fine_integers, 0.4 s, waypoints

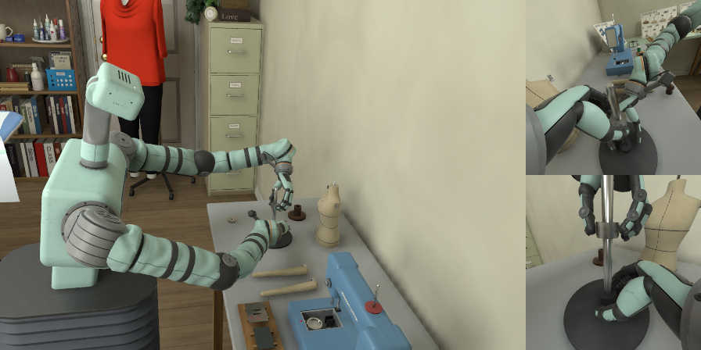R 585 186 28, -11 71 -70, 96 27 11, 46, tips 13 10 105, 18 69 105, 3 69 105. L 588 190 131, -48 -24 -84, -45 89 0, 27, tips 14 -19 105, 18 -57 105, 3 -59 105. Base. Camera 231 -1056 860, 22 88 -43, 98 -21 6
58544,18615,2831,-14531,-20073,-7385,4629,1308,970,10452,1769,6852,10503,313,6866,10510,58766,18979,13086,6020,-25079,1730,2690,1400,-1888,10458,1778,-5733,10490,329,-5944,10524,0,0,0

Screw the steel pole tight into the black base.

58578,18636,2223,-14581,-20074,-7338,4298,738,1190,10412,1766,6901,10512,156,6593,10516,58810,19022,12998,9286,-24199,2689,2794,1366,-1864,10424,1777,-5895,10489,332,-5954,10521,-4,8,1
